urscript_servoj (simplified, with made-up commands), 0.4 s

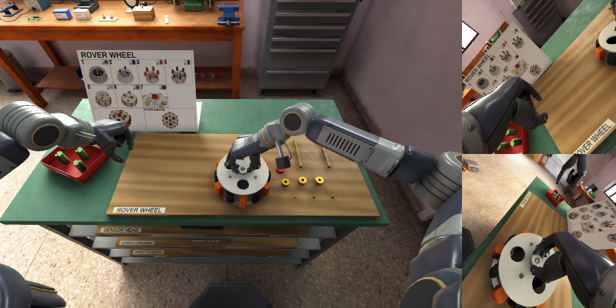R joints 37 72 -91 88 94 -57 -39, 471 -35 99, 1 1 -100, 12 99 1, 21, tips 15 28 124, 24 63 126, 6 64 126, -10 43 56, -22 42 51. L joints 79 82 -89 109 72 -57 17, 474 297 173, 0 0 -100, -96 26 0, 17, tips 15 -25 124, 15 -69 126, 6 -43 74, -10 -40 66, -21 -39 59. Torso joints 603. Base. Head 0 52. Camera 109 1 637, 61 0 -79, 0 -100 0
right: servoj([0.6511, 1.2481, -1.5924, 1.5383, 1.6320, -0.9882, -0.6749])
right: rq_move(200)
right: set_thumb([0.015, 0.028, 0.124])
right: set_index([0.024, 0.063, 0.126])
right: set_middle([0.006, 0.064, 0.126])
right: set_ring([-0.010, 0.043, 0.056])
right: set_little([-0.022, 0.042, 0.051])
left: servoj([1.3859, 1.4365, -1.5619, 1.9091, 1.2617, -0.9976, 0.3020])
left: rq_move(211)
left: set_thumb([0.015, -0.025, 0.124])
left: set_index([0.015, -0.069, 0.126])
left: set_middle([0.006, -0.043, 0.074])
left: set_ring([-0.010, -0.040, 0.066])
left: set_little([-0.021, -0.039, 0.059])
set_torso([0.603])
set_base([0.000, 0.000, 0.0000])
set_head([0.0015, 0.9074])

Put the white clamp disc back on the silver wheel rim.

right: servoj([0.6513, 1.2296, -1.6017, 1.5281, 1.6213, -0.9782, -0.6873])
right: rq_move(240)
right: set_thumb([0.018, 0.050, 0.117])
right: set_index([0.022, 0.052, 0.122])
right: set_middle([0.005, 0.052, 0.121])
right: set_ring([-0.011, 0.043, 0.056])
right: set_little([-0.022, 0.042, 0.050])
left: rq_move(210)
left: set_thumb([0.014, -0.025, 0.124])
left: set_middle([0.006, -0.043, 0.075])
left: set_ring([-0.010, -0.041, 0.066])
left: set_little([-0.021, -0.039, 0.060])
set_base([0.000, 0.000, 0.0002])
set_head([0.0028, 0.9068])
